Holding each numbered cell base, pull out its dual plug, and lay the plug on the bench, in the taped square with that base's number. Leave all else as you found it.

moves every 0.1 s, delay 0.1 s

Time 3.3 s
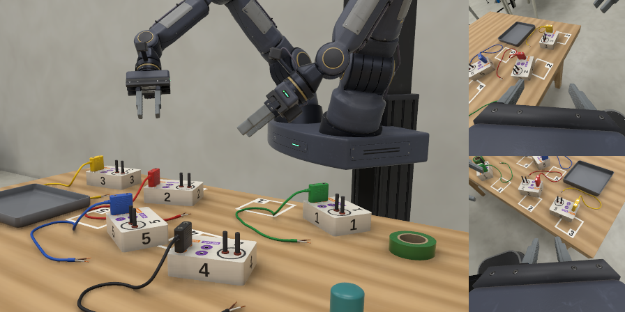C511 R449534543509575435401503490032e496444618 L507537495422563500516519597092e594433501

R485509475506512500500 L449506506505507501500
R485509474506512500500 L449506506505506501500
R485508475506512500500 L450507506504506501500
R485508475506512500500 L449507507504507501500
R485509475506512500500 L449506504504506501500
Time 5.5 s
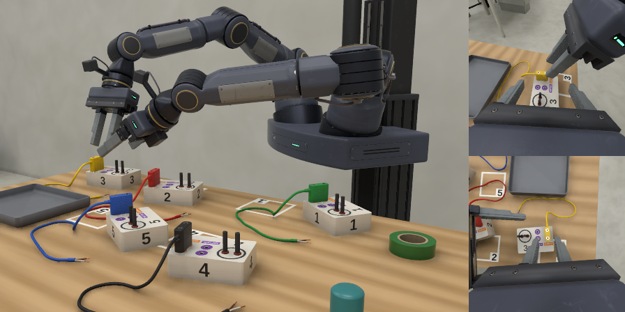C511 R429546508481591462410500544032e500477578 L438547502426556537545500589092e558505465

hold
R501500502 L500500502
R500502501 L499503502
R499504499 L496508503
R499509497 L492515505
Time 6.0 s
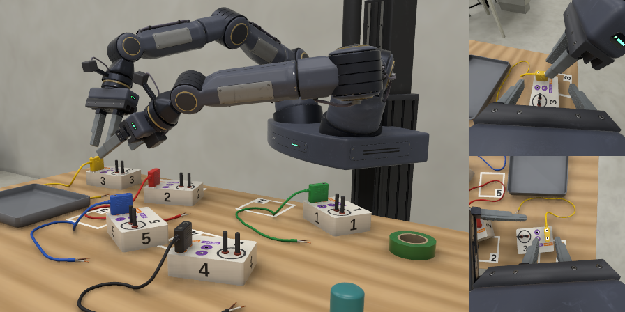C511 R428547508481591462411500545032e500477578 L437548502426556537545500589092e557505465

R498512495500500500493 L489521506500500500492
R498514494 L488524507
R497514495 L489523507
R498511497 L491518506
R499506498 L494512504
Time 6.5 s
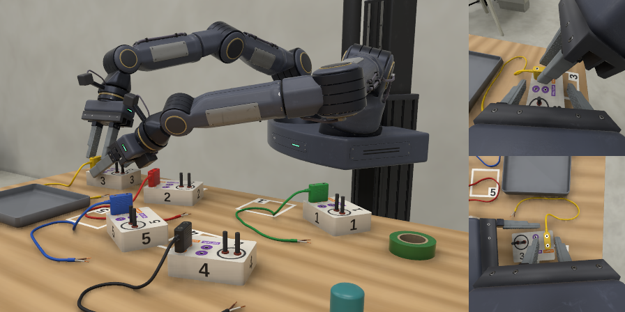C511 R427554504481591463411500545026e497487577 L431560505426556537545500589084e551513468

R501502500 L498505503
L500501501
hold
R501499501500500500475 L500499501500500500474
hold
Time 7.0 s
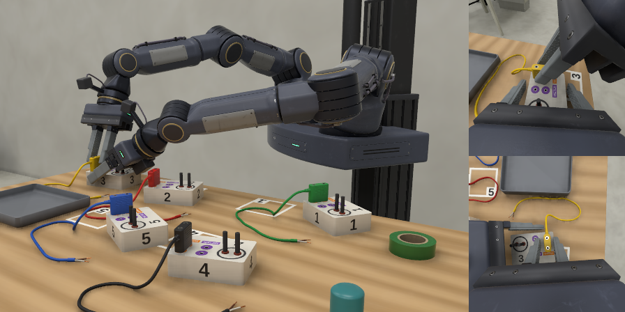C511 R426555504481591463411500545018e496489577 L430562506426556537545500589084e550516469

R501499502
hold
hold
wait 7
R501498503 L502502501
R501496502499500501500 L502505502499500499500
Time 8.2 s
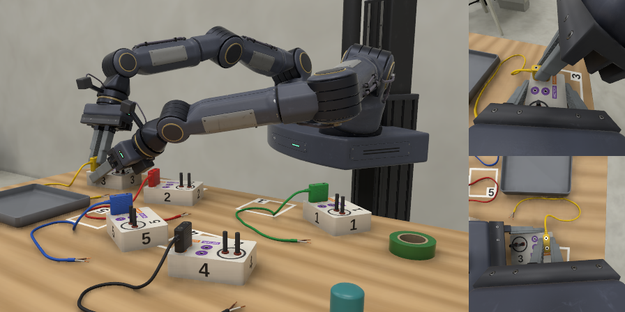C511 R426555504481591463411500545012e496490577 L430562506426556537545500589070e549516469

R500493502 L502509502499500498500
R500488501 L503513501499500497500
R500484501 L503514501
R500480500
R500479501 L502512501
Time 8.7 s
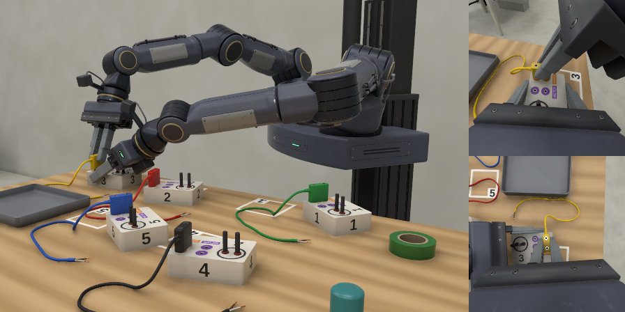C511 R426553504481591462411500545012e497489577 L430562506426556537545500589070e549516470

R501488502500500500500 L502508500500500498500
R501494502 L501504500500500499500
R501495501 L501501500500500500500
R501496502 L501500500
hold
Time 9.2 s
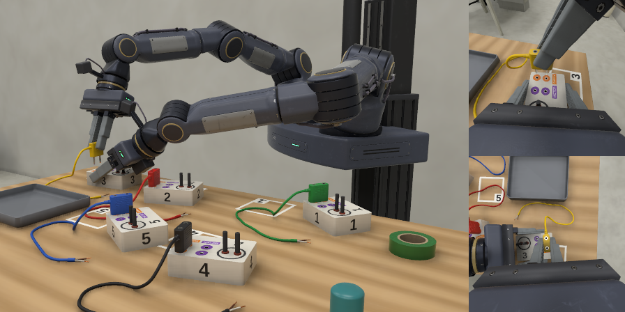C511 R426547504481591462411500545012e497486577 L430562506426556537545500589070e549516470

hold
R501499501
hold
hold
R501498502 L500500499
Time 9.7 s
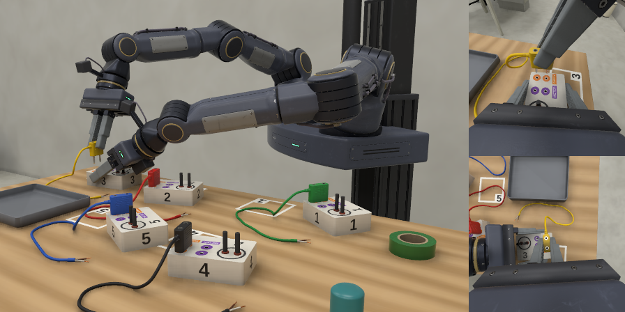C511 R426547504481591463411500545012e497486577 L430562506426556537545500589070e549516469

R501496503 L499499497
R500495505499501498500 L497499495
R500497509497503496500 L497500495500500500522
R499501516494506492500 L498500497
R501504521491509489500
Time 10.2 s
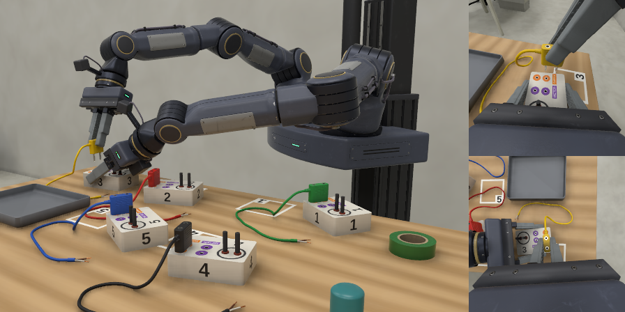C511 R426546505483591461412503547012e496484578 L429562503426556538545500589070e549517470

R503507523491510488500
R507506523490510487500
R511507521491510488500
R513509520491509489500e497484513 L501498501
R515514516493508490500e496490511 L503494500
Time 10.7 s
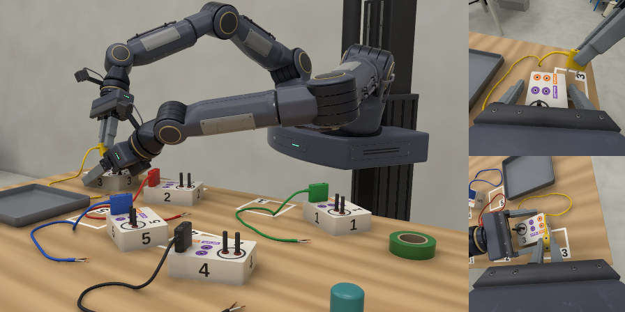C511 R429550517495585447427533560012e494471587 L429563503426556538545500589092e549518470

R514518514495506492500e494496510 L506488498
R509516508496504494500 L511479495
R503510502496503496500 L515472493
R500506498497503497500 L516469490
R499505497498503497500 L516472488
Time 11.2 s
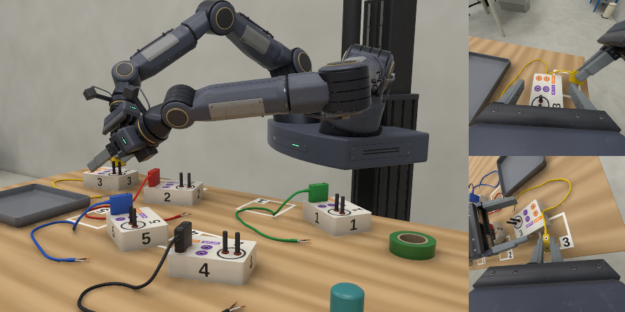C511 R433557521500580440438547562012e491469591 L434553500426556537545500589092e554512467

R498504498498502498500 L513479488
R499502499499501499518 L509489490
L505495494
hold
hold
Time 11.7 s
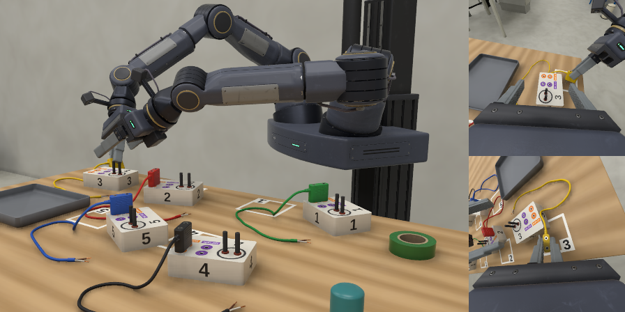C511 R432559520500579438440550563012e490472591 L439546495426556538545500589092e560508465

hold
hold
hold
hold
hold
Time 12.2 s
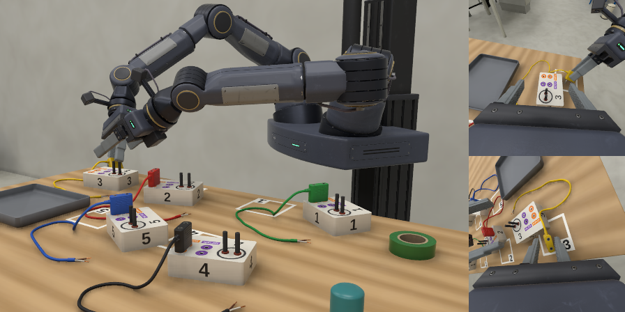C511 R432559520500579438440549563030e490472591 L439546495426556538545500589092e560508465

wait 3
R499500502 L505498499500499500500
R498501504 L510497495499498500500
R496501507 L517495490499497500500
R495498508 L524494486500496499500
R495488507 L528494484500496499500
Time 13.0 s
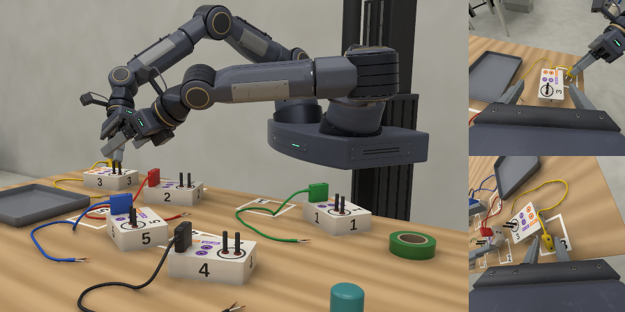C511 R431560521500579438440549563030e489472592 L444545491425556535542500591092e564506463

R498479502500499501500 L529495483499496499500
R507478491501496504500 L529497482499495499500e528486497
R517484479502492508500 L530500482500495499500e527487498
R526489468502489511500 L530501483500495499500e527492499
R531492461502488514503 L530502483499495499500e529497499
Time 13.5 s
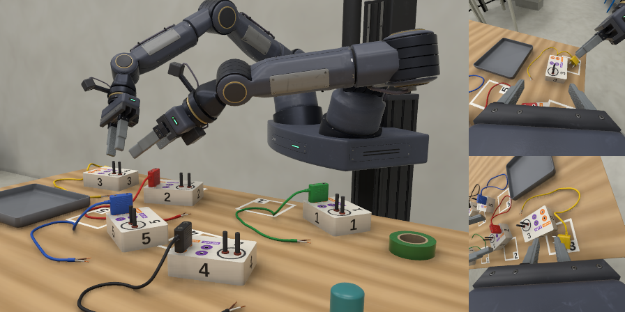C511 R434551516499580440432543559030e493469591 L460543481423558527534500594092e581499461

R533496459503487514500 L529505483499495498500e527500500
R533495458503487514500 L527506483500495499500e525497502
R533497459503487514500 L523507486500496499500e521500502
R533494459503487514500 L517503491e516500502
R532493459503487514500 L509501496500499500500e508499501
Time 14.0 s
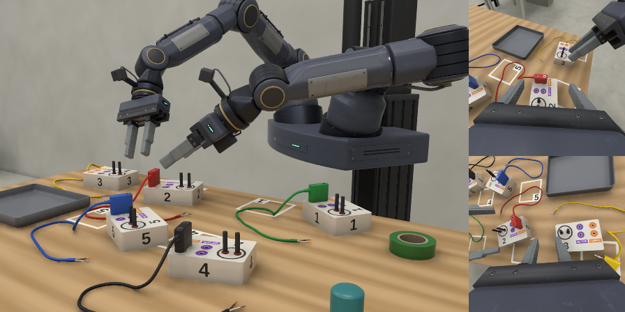C511 R452549493492582443411520541033e507468578 L473546472422560520525500597092e595497461

R532496461503488513500 L504501499e503503500
R524495469501491510500 L501499501e500501500
R517497480501493507500 Le500500500
R509498490501496504500
hold
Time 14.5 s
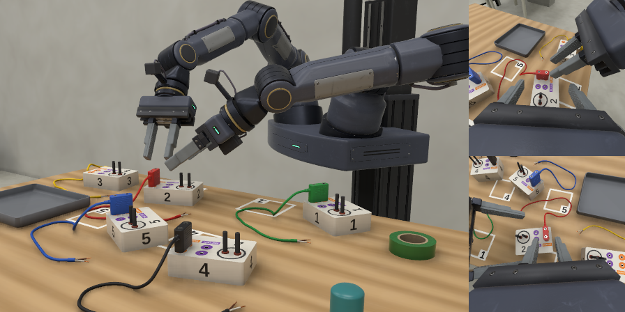C511 R464547477487582445403501525033e518474568 L475547471422560520525500597092e598497462

hold
hold
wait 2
R500501500 L499503502
R500504498 L496507502
R499508496 L492514503
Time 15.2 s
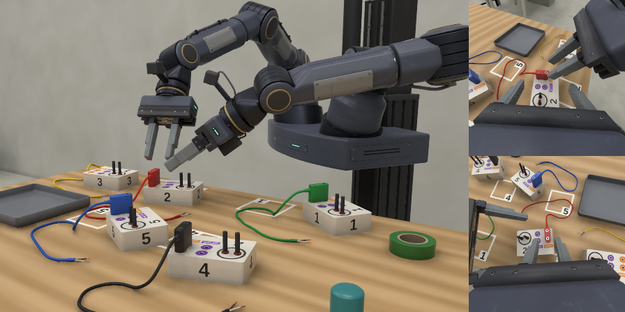C511 R465547475486582445403500524033e519475567 L475548471422560520525500597092e597497462

R498510494499500500492 L489520504499500500492
R498512492 L487524504
R499512492 L487523505
R499510494 L490519504
R499506497 L494512503
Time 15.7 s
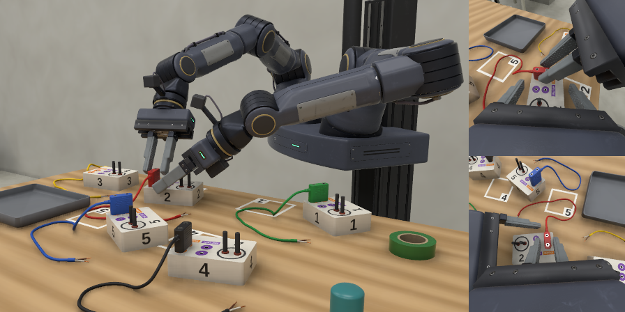C511 R464553471486582444403500524025e517483565 L469559473422560520525500597092e590503461

R500502499 L497506502
hold
hold
R501498502500500500475 L501498501500500500474
hold
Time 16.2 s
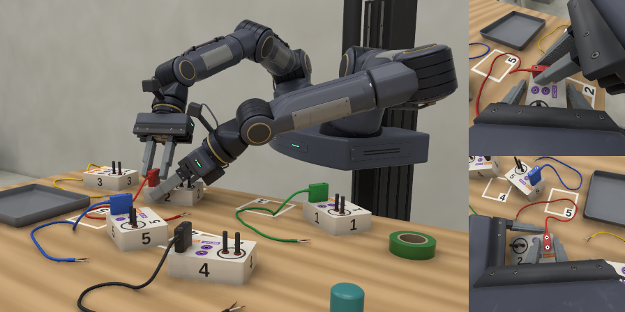C511 R464555470486582444403500524025e516487565 L467562473422560520525500597077e588506460

hold
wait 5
R501498501 L501502502500500499500
R501496501 L501505502
R500493500499500501500 L502509502500500498500
R500488500 L502512502500500497500
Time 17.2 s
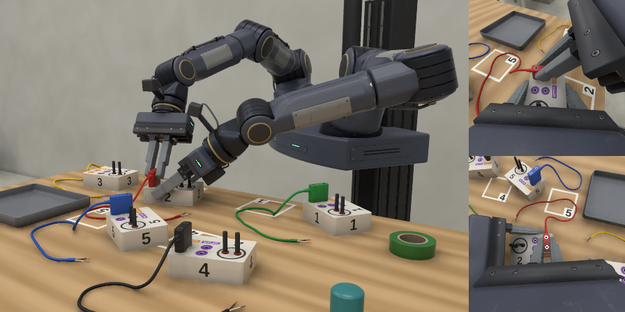C511 R463555470486582445403500524012e516487565 L467562473422560520525500597070e588506461

R500484500 L503513502
R501479500
R501477500 L502511502
R501484501499500500500 L502508502500500498500
R500494502 L501504502500500499500
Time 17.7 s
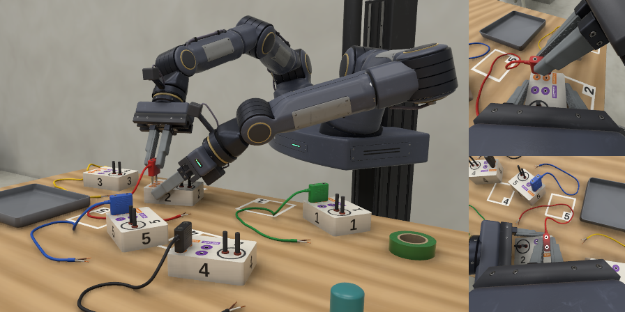C511 R464549470485582444403499524012e517484565 L467562473422560519525500597070e588506460

R500494502 L501501501500500500500
hold
hold
hold
hold
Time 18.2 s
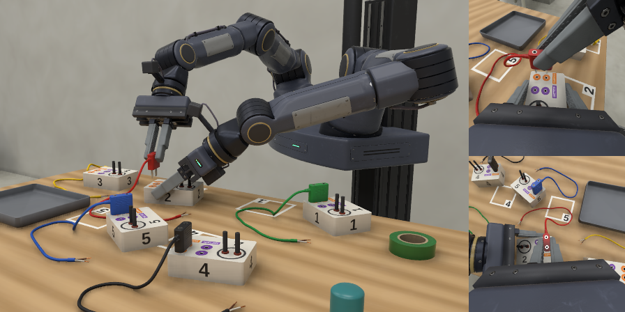C511 R463547470486582444403500525012e517482566 L467562473422560519525500597070e588505460

L501499501
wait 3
R499499505499502498500 L500499501500500500522
R496500509498504496500
R492500515496508494500
R490501520494512491500
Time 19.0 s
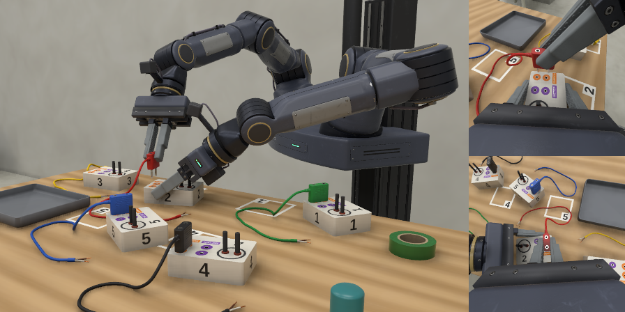C511 R463547471486582444404502526012e516481566 L467562473422560520525500597070e588505460

R490501523493514490500 L501499502
R493502523493514489500
R500502521493514489500 L502498501
R508502520493514489500 L503495500
R516501518493514490500 L505490500
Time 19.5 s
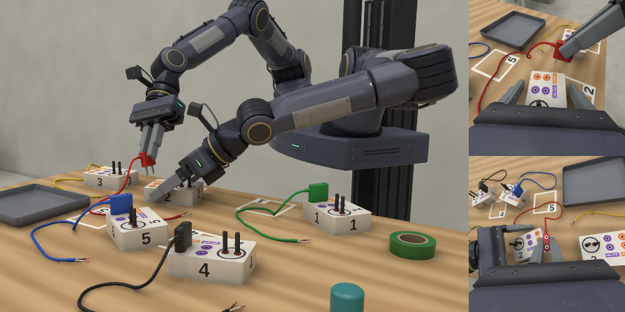C511 R459548482487577437416525548012e513469573 L467562473422560520525500597092e588505460

R520502516493514490500 L507487500
R524507516493513490500 L508485499
R527513516494511491500 L508484499
R526517513495510492500 L508483499
R522519508495509493500 L508483499
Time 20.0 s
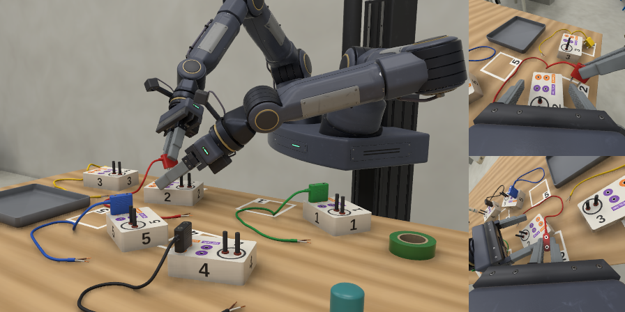C511 R470552491484571431436546562012e509459583 L471556472422560520525500597092e592502461

R511516501495508493500 L508484499
R500510496495507494500 L508485500
R498505496497505496500 L507487499
R499502499498503498518 L505491500
R501500500
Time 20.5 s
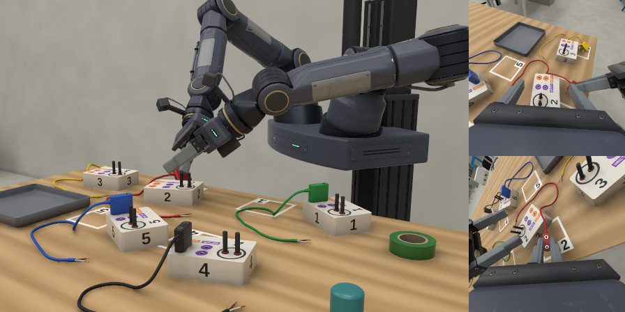C511 R474559491481568429451557566012e492468592 L475548471423560519525500597092e597497462

L501498501
hold
hold
hold
hold
hold
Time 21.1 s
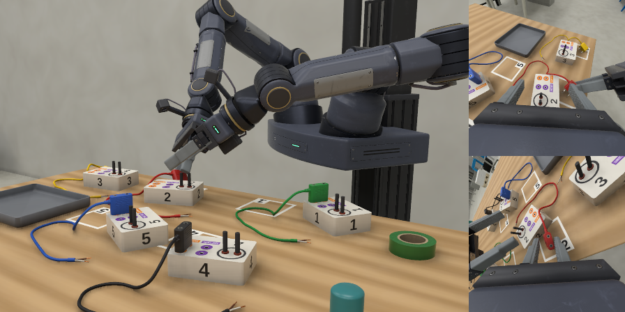C511 R474559491481567428452558566030e491469592 L475547471422560520525500597092e598497462

R499500503 L500499498500499499500
R498500505 L499499494500497498506
R496498508 L497499487500494496500
R495493510 L496499481501492494512
R496485507500499501500 L497500479501491493500
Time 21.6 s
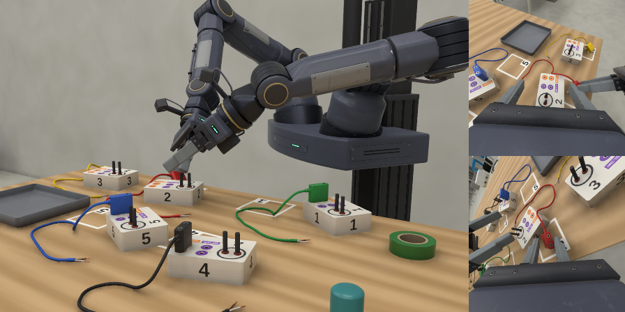C511 R473559493481567428452558566030e490469594 L474547467424563515519499598092e596494462

R497479503500498503515 L496500478501490493518
R500480494500496506500 L496499477500489493500
R501486487500493510536 L496499477500489493500
R503491481499491512500 L497499477500490493500
R503493478499491513540 L496499477500490493500
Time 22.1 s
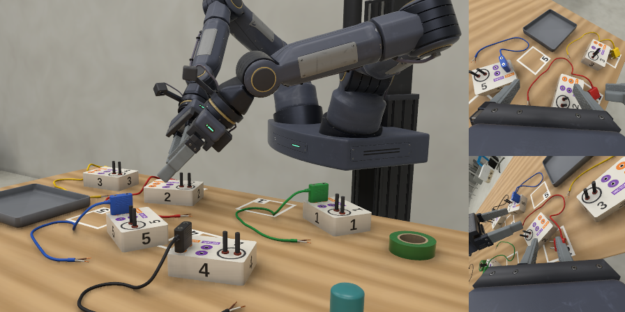C511 R472551490480565427441552562043e496462592 L472548454431573503500496600110e588485463

R503493477499490514537 L496499477500490493500
R504493477499490514528 L497499477501490494500
R504494477498490514500 L497499477501490493500
R504494477498490514500 L497499478500490493500
R503493477498490514500 L497499478500490493500
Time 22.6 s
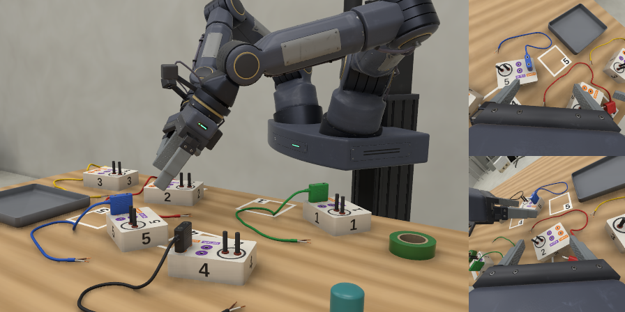C511 R474548476478558421419535548092e497467586 L470548441442581493481495598110e579481464

R504492478499490514500 L498499478500490493500
R505493477499490514500 L497499478500490493500
R504493477498491513500 L497499478500490493500
R504494478499491513500 L497499479501490493500
R504494479499491513500 L497499481501491494500
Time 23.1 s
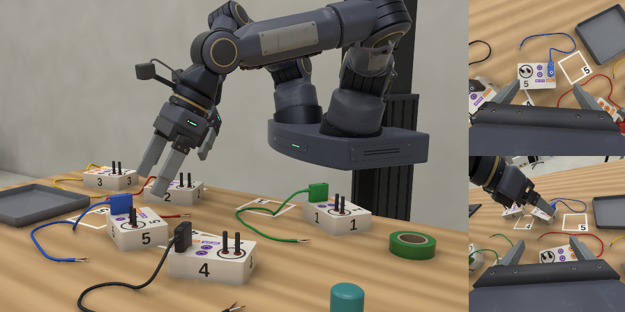C511 R475545464479551416406513532092e500474580 L468548428455588484462498593110e567481466

R504495484499492510500 L498499486500493495500
R503496490499495507500 L500499491499495497500
R502497496499498504500 L500498497
hold
R500499501 L501499501500500500500
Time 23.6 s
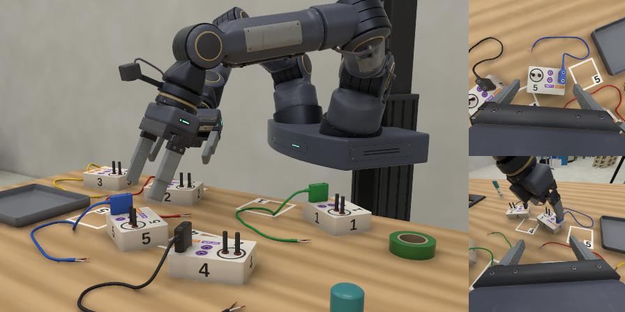C511 R477543457481547414402499522092e503478575 L467548422462590480454500589110e559483468

hold
hold
L500502501
L498507500
L497514499
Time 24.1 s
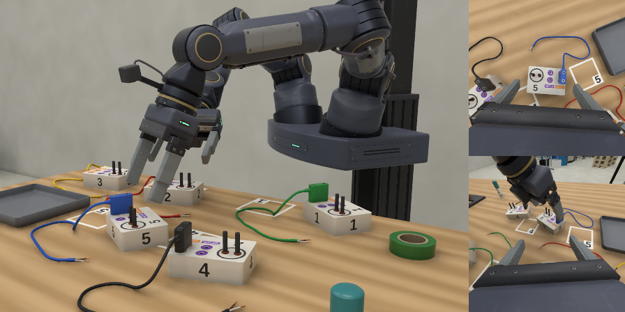C511 R476543457480547414402500522092e503478575 L467549422462591481454500589110e559483468

L496520499500500500496
L495523499
L495523499
L496518499
L498511500
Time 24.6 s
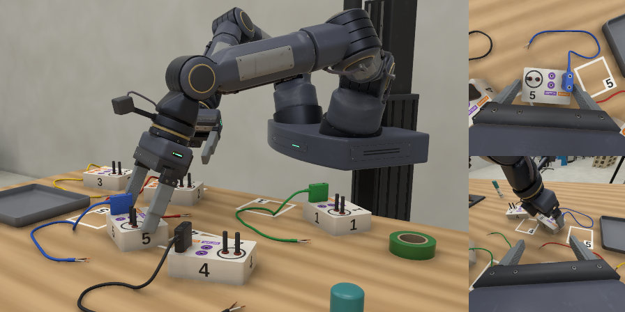C511 R476543457480547414402500522092e503478575 L464561421462591481454500589106e555491468

L499505501
hold
hold
L501499501500500500482
hold
hold
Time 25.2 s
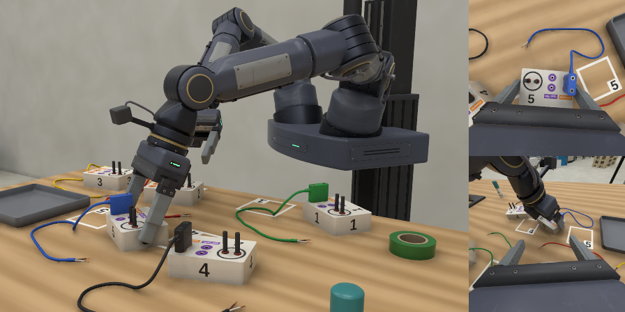C511 R476543457480547414402500522092e503478575 L463563421462591481454500589106e554493468

L501498502
hold
hold
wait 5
L502495504499502500500
L503492506499505500500
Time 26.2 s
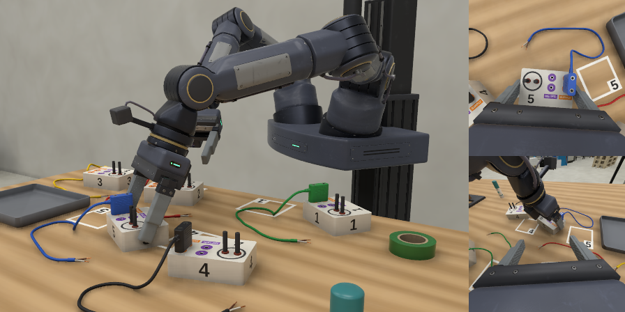C511 R476543457480547414402500522092e503478575 L463563421462591481454500589099e554493468

L504488510500510500500
L506486513500514500500
L507486516500517500500
L507486518500519500500
L508488518501519500500
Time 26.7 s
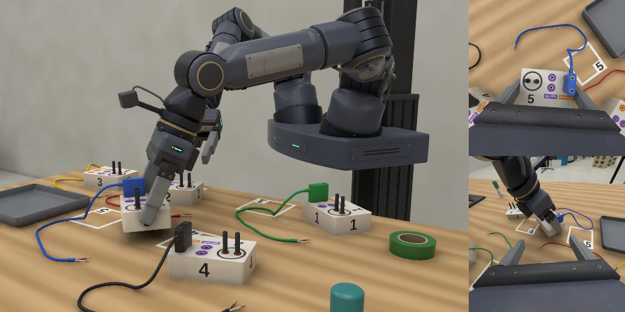C511 R476543457480547414402500522092e503478575 L466558426459591488473501596099e559490466

L508488518500520500500
L508488518500520500500
L508488518500519500500
L507490516501516500500
L505492512500512500500
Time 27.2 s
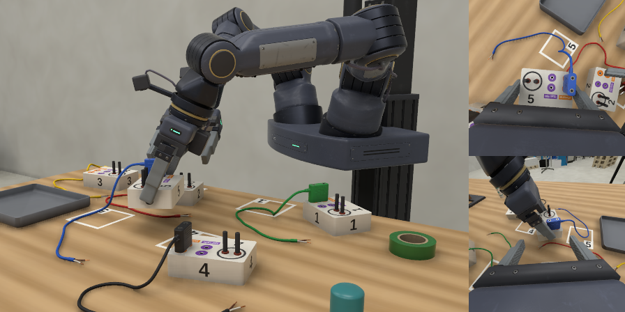C511 R476543457480547414402500522092e503478575 L470552436458591505512500599099e566489465

L504495508500508500500
hold
hold
hold
hold
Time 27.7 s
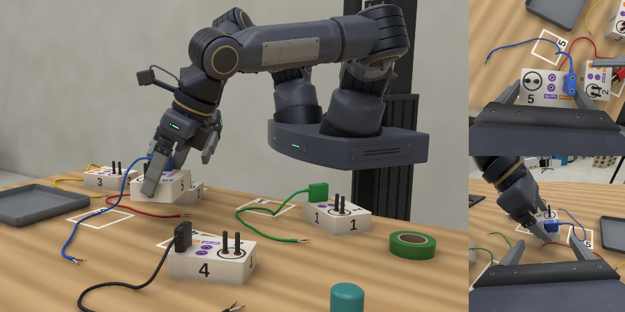C511 R476543457480547414402500522092e503478575 L471550438459591509522500598099e567489464

hold
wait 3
R500500499
R499502495
R498506489 L501499501
R497509485500500500492
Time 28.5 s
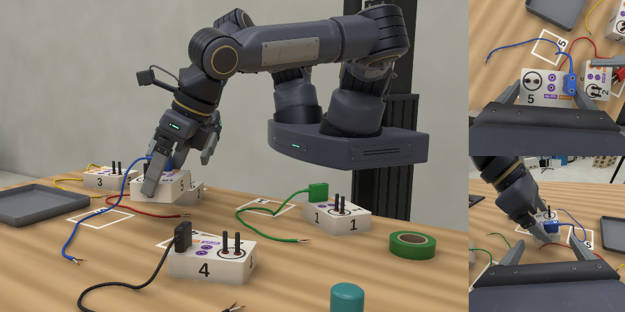C511 R476544455480547414402500522092e504480574 L471550438459591509522500598099e567489464

R496510483
R496509483
R497506486
R500503491
R501501497
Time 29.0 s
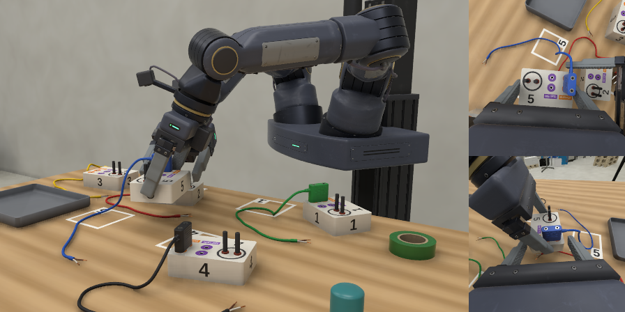C511 R474549446481547414402500522084e515493564 L471551438459591509522500598099e567489464

hold
R500499502
R500499502500500500474
hold
hold
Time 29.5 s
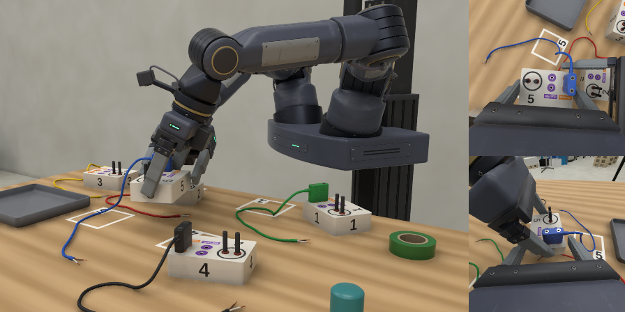C511 R474550444481547414402500522084e516496563 L471551438459591509522500598099e567489464

hold
R501499503
hold
hold
hold
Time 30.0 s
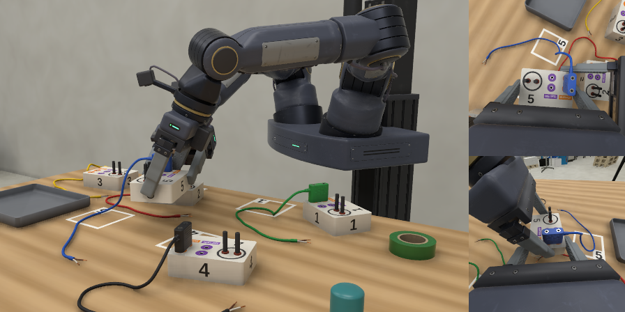C511 R474550445481547414402500522070e516496563 L471551438459591509522500598099e567489464

L500499501500500500510
hold
hold
L501498501
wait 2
L501496501
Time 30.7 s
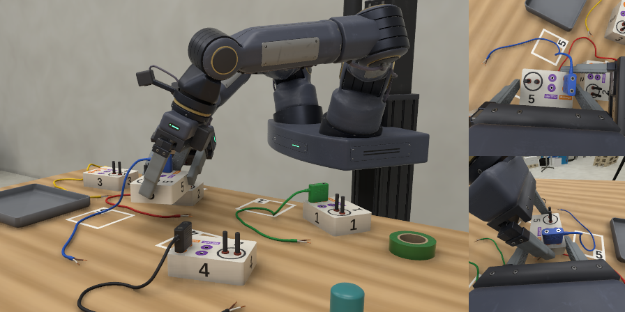C511 R474550445481548414402500522070e516496563 L471551438459591509522500598109e567489464

L502492501
L504484501
L507475500
L508470500500500500496
L506472502
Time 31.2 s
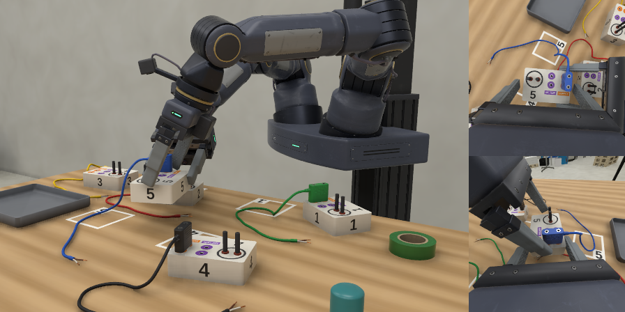C511 R474550445481548414402500522070e516496563 L472544438459591509522500598109e568486465

L505477504499500498464
L503486507499500496500
L501492510499500496460
L499495510499500496460
L500496511499500495460
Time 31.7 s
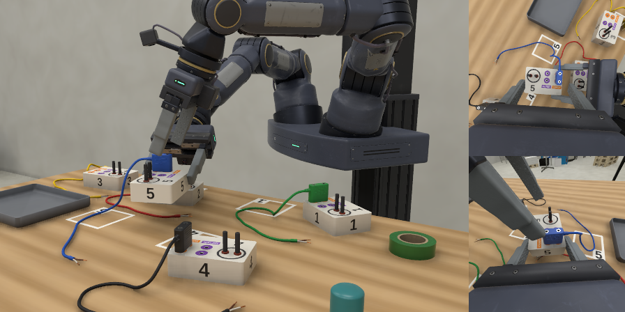C511 R474550445481548414402500522070e516496563 L474535440462592508522500598088e568479466

L499497511499500495465
L499497511499500495500
L499497511498500495500
L499499510499500495500
L499503508499500497500
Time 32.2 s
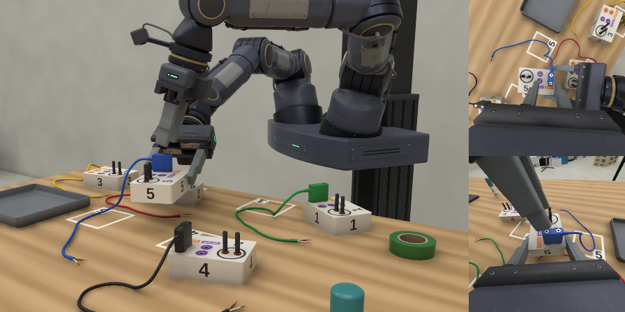C511 R474550445481548414402500522070e516496563 L473534445470595507522500598031e564476469

L498507505499500498500
L497511503
L497513502500500500493
L497513502
L498511502
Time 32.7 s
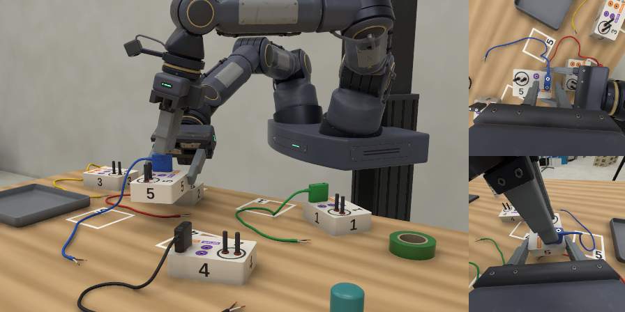C511 R474550445481548414402500522070e516496563 L472538447475597505522500598031e561478469

L498508502
L499505502
hold
hold
L501498501500500500475
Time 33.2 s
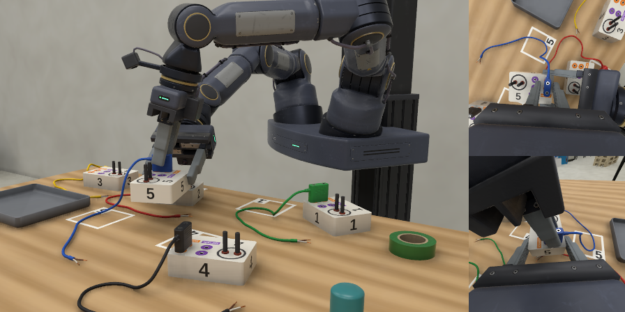C511 R474550445481548414402500522070e516496563 L471543447475597505522500598024e560480468

hold
hold
L501499501
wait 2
L500496501
L500493501499500501500
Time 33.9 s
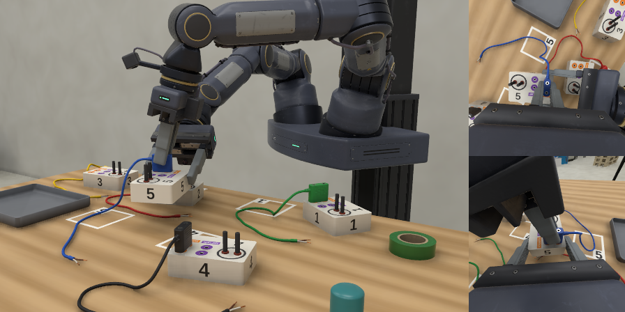C511 R474550445481548414402500522070e516496563 L471543448475597506522500598012e560480468

L500488501
L500483501499500502500
L499479501
L499477502
L500472502
